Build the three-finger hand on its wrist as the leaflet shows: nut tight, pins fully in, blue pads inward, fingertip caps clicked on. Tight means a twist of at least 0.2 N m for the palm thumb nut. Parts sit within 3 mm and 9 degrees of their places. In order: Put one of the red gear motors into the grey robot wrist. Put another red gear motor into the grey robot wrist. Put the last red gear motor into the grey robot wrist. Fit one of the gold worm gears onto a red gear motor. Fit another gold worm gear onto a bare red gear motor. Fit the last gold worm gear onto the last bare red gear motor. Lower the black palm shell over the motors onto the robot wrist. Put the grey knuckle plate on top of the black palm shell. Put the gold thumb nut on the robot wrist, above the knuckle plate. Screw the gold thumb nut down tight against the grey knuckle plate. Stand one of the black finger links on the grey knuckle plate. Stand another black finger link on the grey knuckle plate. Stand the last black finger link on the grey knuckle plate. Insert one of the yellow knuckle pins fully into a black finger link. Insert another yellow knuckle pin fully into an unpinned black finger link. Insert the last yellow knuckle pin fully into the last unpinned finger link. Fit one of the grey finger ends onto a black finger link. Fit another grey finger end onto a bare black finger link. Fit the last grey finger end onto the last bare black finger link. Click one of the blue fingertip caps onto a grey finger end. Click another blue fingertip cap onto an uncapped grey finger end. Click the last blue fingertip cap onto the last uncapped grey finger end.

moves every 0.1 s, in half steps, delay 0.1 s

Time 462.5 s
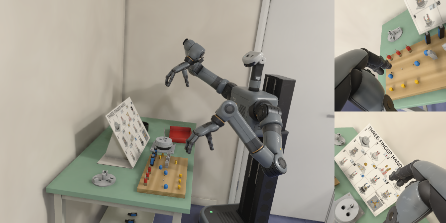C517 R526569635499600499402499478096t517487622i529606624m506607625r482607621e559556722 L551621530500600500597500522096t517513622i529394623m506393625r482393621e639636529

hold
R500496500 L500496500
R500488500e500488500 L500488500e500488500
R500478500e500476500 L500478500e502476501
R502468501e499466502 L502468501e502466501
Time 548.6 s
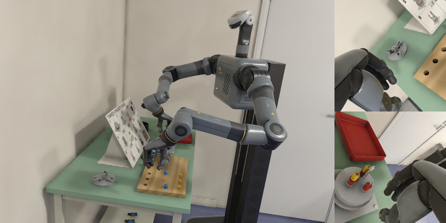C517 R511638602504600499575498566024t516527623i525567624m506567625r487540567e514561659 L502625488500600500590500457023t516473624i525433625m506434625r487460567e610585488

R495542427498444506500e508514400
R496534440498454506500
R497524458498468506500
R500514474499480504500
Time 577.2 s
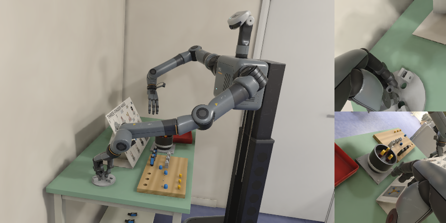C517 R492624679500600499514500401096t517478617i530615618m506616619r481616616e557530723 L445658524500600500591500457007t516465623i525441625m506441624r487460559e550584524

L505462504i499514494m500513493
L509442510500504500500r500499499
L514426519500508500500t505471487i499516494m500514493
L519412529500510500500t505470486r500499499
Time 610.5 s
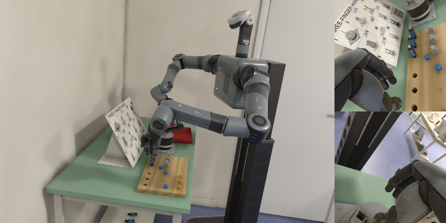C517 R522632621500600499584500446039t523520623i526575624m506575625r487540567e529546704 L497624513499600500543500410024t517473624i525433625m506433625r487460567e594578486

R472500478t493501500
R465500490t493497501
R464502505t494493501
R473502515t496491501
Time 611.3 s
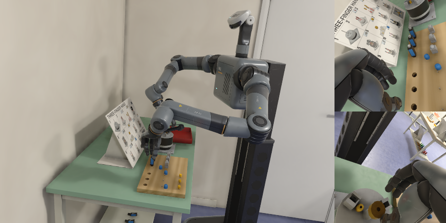C517 R514632621499600499585500447042t511516623i526575624m506575625r487540567e528546703 L497624512499600500544500410024t517473624i525433625m506433625r487460567e594578486

R521500523t506500500
R522500515t506504500e510488513 L502500501
R522500504t505507500
R522500489t503507500
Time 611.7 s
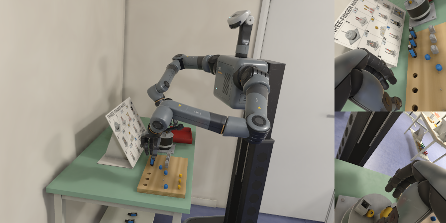C517 R518632625499600499584500446047t517512624i526575624m506575625r487540567e531544706 L497624513500600500543500410024t517473624i525433625m506433625r487460567e593578486

R522500477t501507500
R512500470t499509499
R498500467t497507499 L501500498
R485500468t495506499
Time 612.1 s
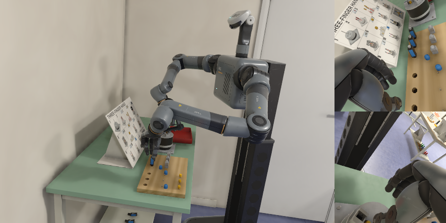C517 R521632621500600500584500446040t524518624i526575624m506575625r487540567e529546703 L497624513499600500543500410024t517473624i525433625m506433625r487460567e594578486

R473500476t494501500
R465500490t493497500 L499502497
R464502505t493494501
R472502517t495492501 L499498504
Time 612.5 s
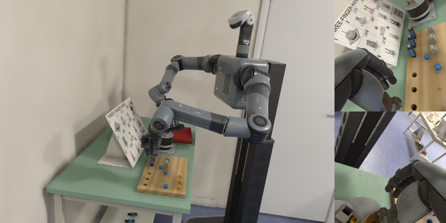C517 R517632617499600499584500446031t517527622i526575624m506575625r487540567e527547700 L498625512499600500544500410024t517473624i525433625m506433625r487460567e594578486

R482502523t498490501 L499498504
R496500526t500490501
R503500529t503491501 L499500502
R493500529t505495501e508486512
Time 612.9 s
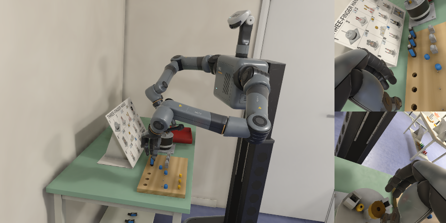C517 R514632620499600499585500447042t511517623i526575624m506575625r487540567e528547703 L497624512500600500544500410024t517473624i525433625m506433625r487460567e594578486

R481502525t506499501
R480500513t504503500
Rt501504500 L501500498
Rt500504499 L501500498
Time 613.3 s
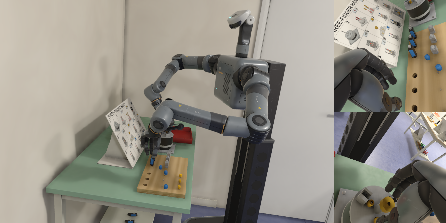C517 R511632625499600499584500446044t517515624i526575624m506575625r487540567e529545703 L497624513499600500543500410024t517473624i525433625m506433625r487460567e594578486

Rt500503500
R503500499
R514500493
R525502486
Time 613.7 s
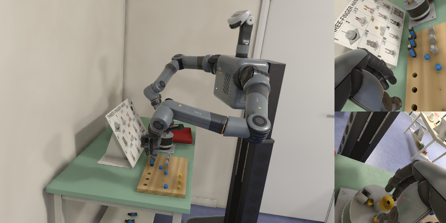C517 R512632624499600499584500446040t517518624i526575624m506575625r487540567e529545703 L497624513499600500543500410024t517473624i525433625m506433625r487460567e594578486

R528502494
R525500508
R526500510t501505499
R525500503t501508499
